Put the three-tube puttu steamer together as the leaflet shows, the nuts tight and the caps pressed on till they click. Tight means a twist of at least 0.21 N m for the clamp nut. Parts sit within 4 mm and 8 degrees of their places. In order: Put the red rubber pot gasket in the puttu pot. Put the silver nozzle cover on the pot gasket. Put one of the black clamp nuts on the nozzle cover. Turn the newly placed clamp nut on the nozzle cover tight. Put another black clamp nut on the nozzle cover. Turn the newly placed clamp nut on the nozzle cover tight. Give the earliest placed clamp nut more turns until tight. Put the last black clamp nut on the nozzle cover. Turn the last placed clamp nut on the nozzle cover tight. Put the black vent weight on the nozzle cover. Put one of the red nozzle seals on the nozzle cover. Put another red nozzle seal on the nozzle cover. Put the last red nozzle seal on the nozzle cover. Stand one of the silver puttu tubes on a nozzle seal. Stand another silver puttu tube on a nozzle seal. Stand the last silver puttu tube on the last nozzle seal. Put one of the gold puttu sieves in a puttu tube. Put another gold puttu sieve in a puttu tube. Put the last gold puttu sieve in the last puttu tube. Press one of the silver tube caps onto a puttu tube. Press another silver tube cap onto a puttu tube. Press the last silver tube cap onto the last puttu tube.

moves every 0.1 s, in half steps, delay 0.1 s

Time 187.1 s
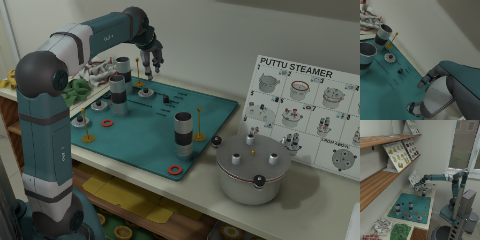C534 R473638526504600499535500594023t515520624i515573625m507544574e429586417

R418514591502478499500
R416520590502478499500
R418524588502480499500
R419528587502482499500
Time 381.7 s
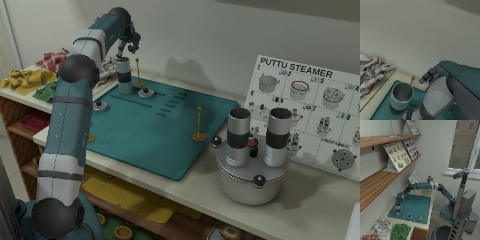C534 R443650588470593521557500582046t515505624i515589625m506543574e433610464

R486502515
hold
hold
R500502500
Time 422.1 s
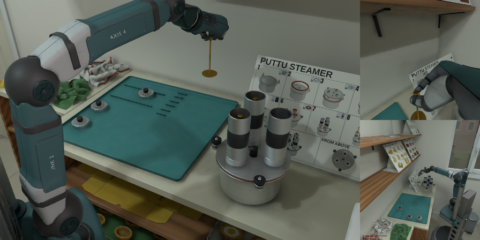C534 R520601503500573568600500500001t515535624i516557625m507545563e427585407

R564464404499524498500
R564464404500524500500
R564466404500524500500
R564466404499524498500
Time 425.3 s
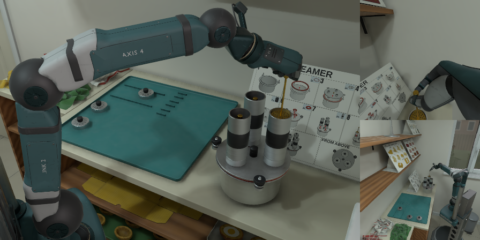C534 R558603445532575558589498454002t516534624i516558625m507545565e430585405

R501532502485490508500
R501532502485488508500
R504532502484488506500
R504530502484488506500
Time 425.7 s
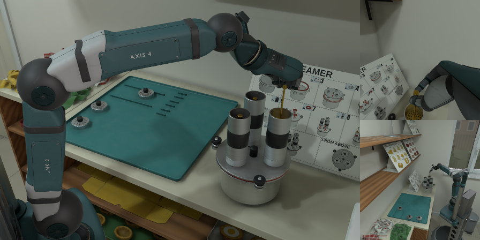C534 R559609445523583551592498461002t516534624i516558625m507545565e434585406

R503530500484488506500
R501528502486488505500
R501530502486488505500
R501530502486486505500
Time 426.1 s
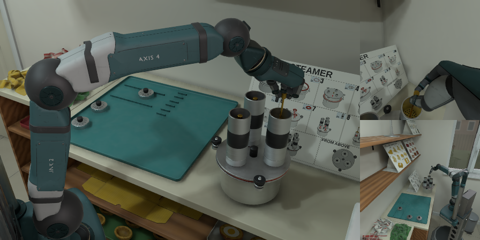C534 R559616445516588544595498470002t516534624i516558625m507545565e437586407

R501528502486486505500
R501530502490490504500
R503536500493494501500
R502536499
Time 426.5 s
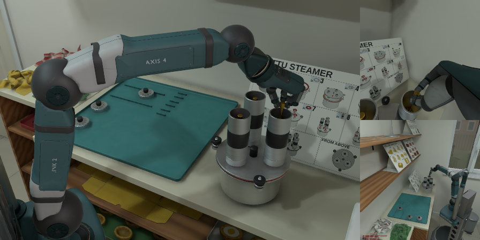C534 R559622445510592537597499478002t516534624i516558625m507545565e439586408

R500530500
R500518500500500500500
hold
hold
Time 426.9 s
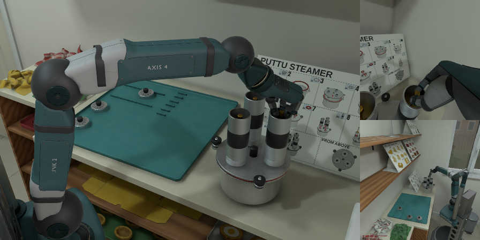C534 R559628445509593536598498479002t516534624i516558625m507545565e439586408

hold
Rt500503499i500498499
Rt501500500i500499500
Rt500498500i500502500
Rt500496500i500504500
Rt500496500
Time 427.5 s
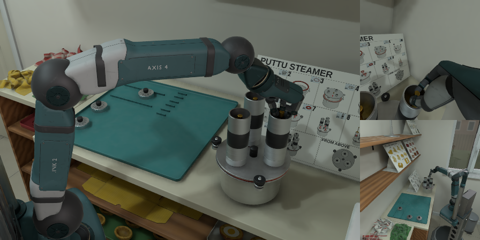C534 R559628445509593536598498479003t516534625i516559626m507545565e439586408

Ri500504500m500500502
Rt500499500m500501503
Ri499502500m500500502
R500492500m500500502
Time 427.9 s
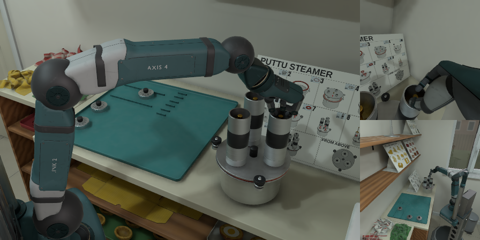C534 R559628445509593536598498479009t516530625i516562625m507545566e439586408

R500478500
R500476500m500500502
hold
R500498500m499500502
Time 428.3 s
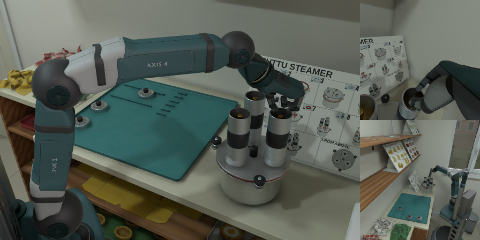C534 R559625445510593536598498479009t516530625i515564625m507545568e440586408

Rm499500502
Rm500500502
R497486503t499492500i500507500m500500502
R491462508500498500500
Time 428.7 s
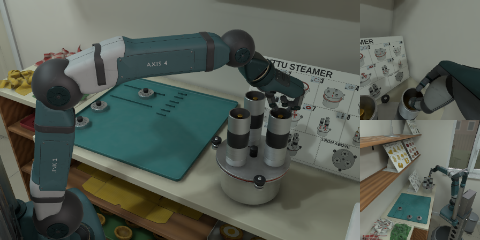C534 R559624445509593536598498479010t516530625i515565625m506545571e440586408

R470454524497490500500m500500501
R442466549496482501500t500498500m500499501
R422488566493476501500
R415506572493472501500m500499501
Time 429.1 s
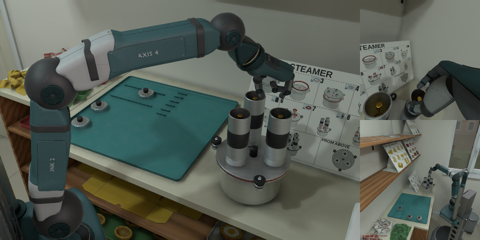C534 R551617452506594535599498488020t515522625i515571625m506544573e436586407

R413518574493472501500
R413522577494470502500m500500501
R411524578493470501500
R411526578494468500500
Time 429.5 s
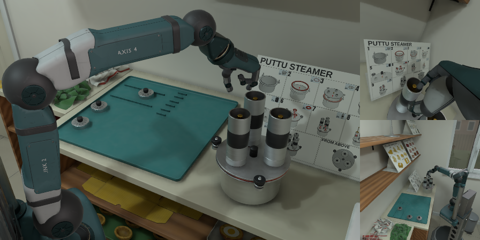C534 R535620464500595531600498506020t515522625i515571625m506544574e427585405

R410526576494468500500
R409524578494466500500
R410526579494466500500
R410526579494464500500
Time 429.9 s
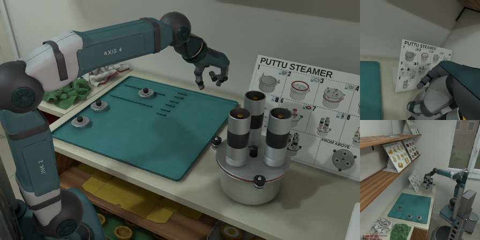C534 R515626480494597525595498532020t515522625i515571625m506544574e422585402

R410528579494464500500
R409530578494464500500
R409532578496464498500
R407534576496464498500
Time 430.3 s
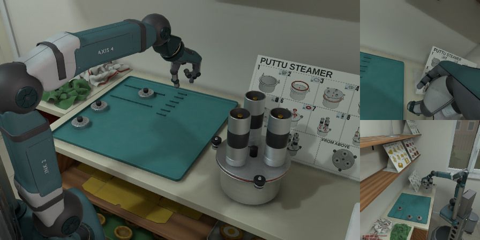C534 R497632495490598518584499554020t515522625i515571625m506544574e421585401

R407536576496464498500
R409538575496466498500
R409540575497466497500
R409542575497466497500
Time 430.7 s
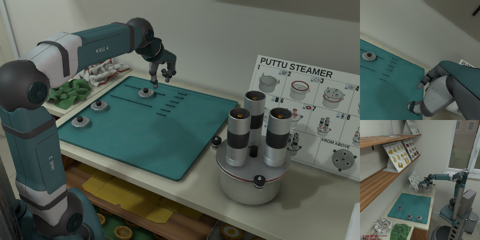C534 R480639509489599511568499573020t515522625i515571625m506544574e423585403

R407544573496466495500
R409544572496468495500
R410546571499468496500
R410548571499470496500
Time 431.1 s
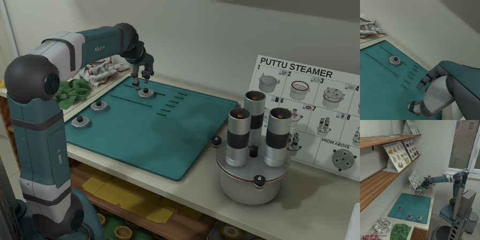C534 R463648524490599506549500587020t515522625i515571625m506544574e426585410

R410548571499470496500
R409546569499470496500
R409546569499470496500
R411548568500472494500
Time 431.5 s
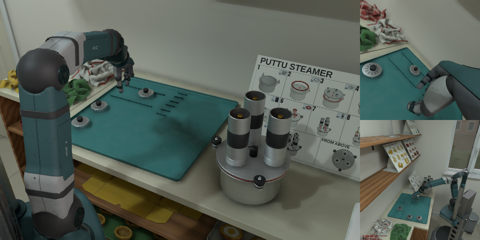C534 R446658537493600502529500596020t515522625i515571625m506544574e428587421

R411548568500474494500
R411548568500474494500
R412550567500474494500
R415552564500476494500
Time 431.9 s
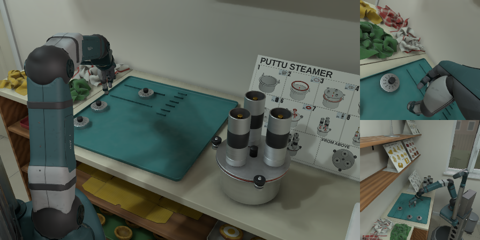C534 R428667551497600500509500600020t515522625i515571625m506544574e426591435

R430550551502482496500
R455550531502488499500
R476538515
R490518506
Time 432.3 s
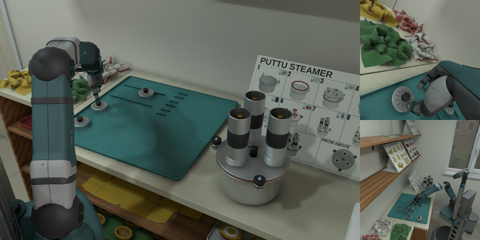C534 R417678560500600500498500600020t515522625i515571625m506544574e423597447

R496504501
hold
hold
R501518502
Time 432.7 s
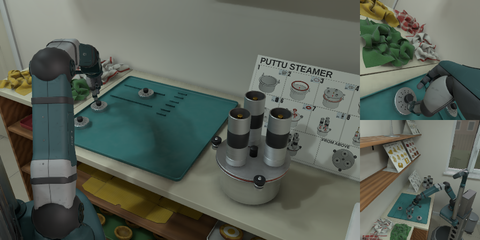C534 R416679561500600500498500600020t515522625i515571625m506544574e423598449

R501536502
R501542502
R501536502
R500522500
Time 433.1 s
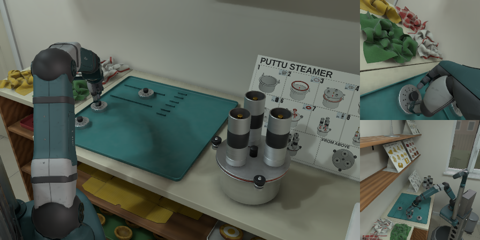C534 R416685561500600500498500600020t515522625i515571625m506544574e423599451

hold
hold
hold
Rt500506500i500495500
hold
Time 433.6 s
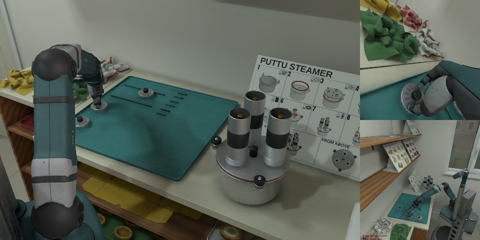C534 R416688561500600500498500600020t515522625i515571625m506544574e423599452

Rt500506500i500495500
Rt500505500i500495500
Rt500505500i500495500
Rt500505500i500495500
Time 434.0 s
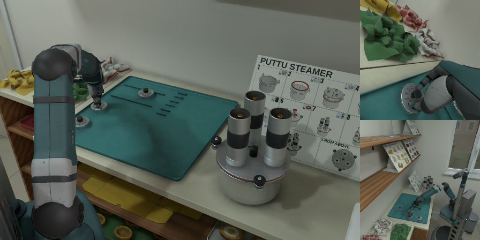C534 R416688561500600500498500600010t515529625i515565626m506544574e423599452

Rt500501500i500498500
Rt501506498i501494498m500500499
Rt501511496i502489496m500500497
Rt501514496i502487496
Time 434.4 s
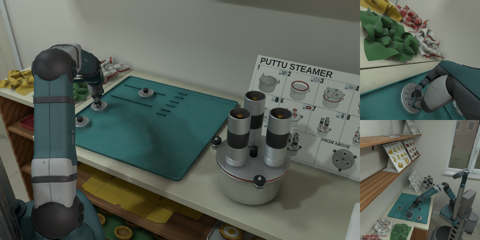C534 R416688561500600500498500600007t515531625i515562625m506544574e423599452

R505488496500500500500t501513496m500500497
R511468491t501513496m500500497
R526452475500504500500m500500497
R547448453500508500500i502487496m500500497
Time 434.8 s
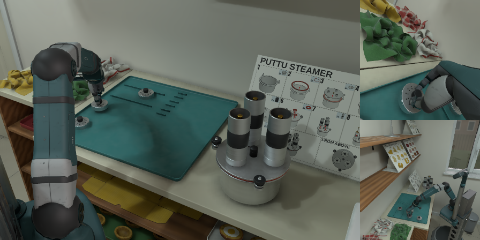C534 R418684560500600500498500600006t515532624i516562625m507544570e423598450

R565450438500512500500
R572450431500514500500m500500497
R575450428500516500500
R577452427498518501500m500500497
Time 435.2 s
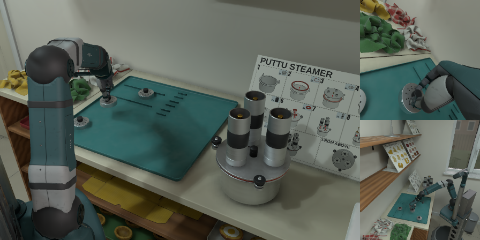C534 R429674549500600501506499600006t515532624i516562625m507544567e426591437

R578452426497518500500
R580452427499518498500m500501498
R580452427499518498500
R581452426499520498500
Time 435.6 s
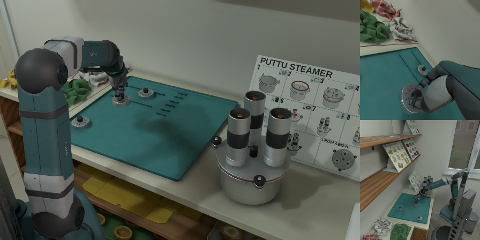C534 R446663532500600501520499598006t515532624i516562625m507545564e427587421

R581452426497522500500
R581450426499522498500
R581452426499522498500
R583452425499524498500
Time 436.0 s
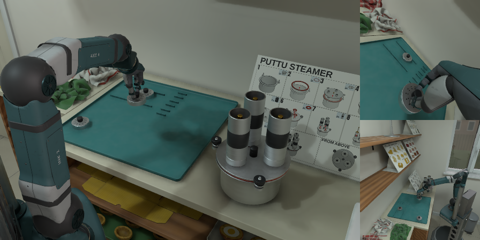C534 R461653517500600501535499594006t515532624i516562625m507545563e425585408

R583452425498526501500
R581452423499526498500
R581452423499526498500
R581450423499526498500
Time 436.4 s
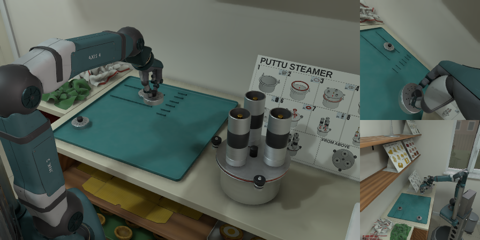C534 R477644502500600501551499586006t515532624i516562625m507545563e421585399

R583450425499528498500
R584452423499528498500
R583450422499528498500
R583450422497528500500
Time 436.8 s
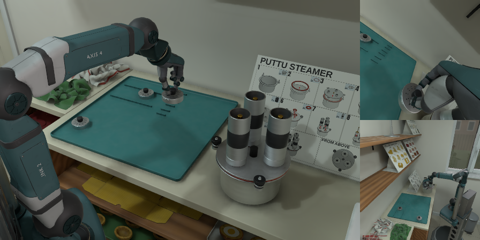C534 R492634487500600501567499574006t515532624i516562625m507545563e417585396

R583452422499528498500
R583454422499528498500
R582452420499528498500
R583450419499528498500
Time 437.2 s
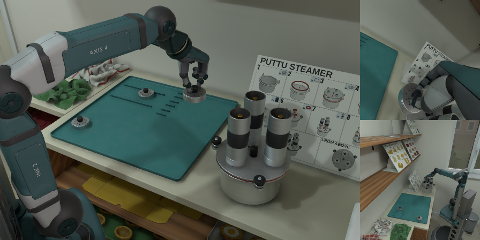C534 R508624472500600501580500560006t515532624i516562625m507545563e417585398

R583452419499528498500
R583454419499526498500
R582466420499526498500
R579484423500524500500
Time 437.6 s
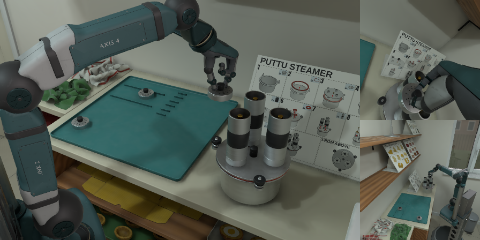C534 R524614457500600501590499543006t515532624i516562625m507545563e421585402

R561510439500518500500
R532536464
R511538485499502498500
R502520493
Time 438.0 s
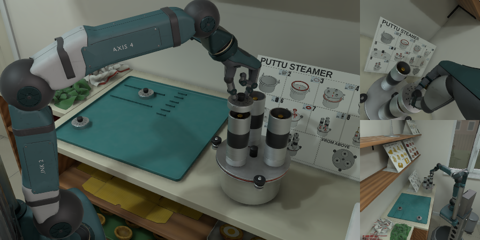C534 R533618447500600501594500533006t515532624i516562625m507545563e426585405

R502506496
hold
hold
R500502500
R499506498
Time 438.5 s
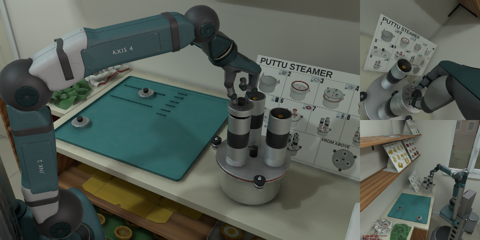C534 R533619447500600500594500533006t515532624i516562625m507545563e426585404

R499510498
R500512500
R500512500t503512497m500500499
R500510500
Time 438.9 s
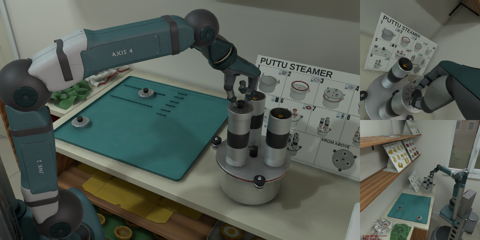C534 R533621447500600500594500533006t515532624i516562625m507545563e425585404

R500506500
hold
hold
hold
R500506500t501513496
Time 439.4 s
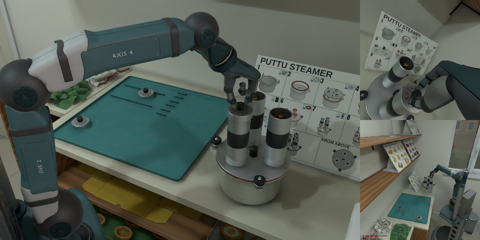C534 R533622447500600500594500533007t516532624i516562625m507545562e425585404

R500512500
R500516500
R500516500
R500516500
